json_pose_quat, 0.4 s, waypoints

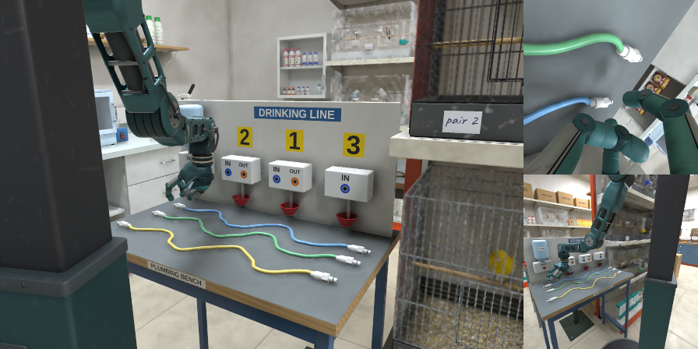R 543 99 903, 26 63 -73, 28 67 68, 37, tips 0 30 107, 22 13 152, -22 13 152. Base. Camera -443 -371 1236, 95 21 -24, 21 -98 -2
{"arm": {"position": [0.543, 0.099, 0.903], "rotation": [0.071, 0.183, 0.912, 0.360], "gripper": 0.037, "thumb": [0.000, 0.030, 0.107], "index": [0.022, 0.013, 0.152], "middle": [-0.022, 0.013, 0.152]}, "base": [0.000, 0.000, 0.000]}

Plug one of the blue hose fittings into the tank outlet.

{"arm": {"position": [0.565, 0.096, 0.873], "index": [0.022, 0.013, 0.153], "middle": [-0.022, 0.013, 0.153]}}
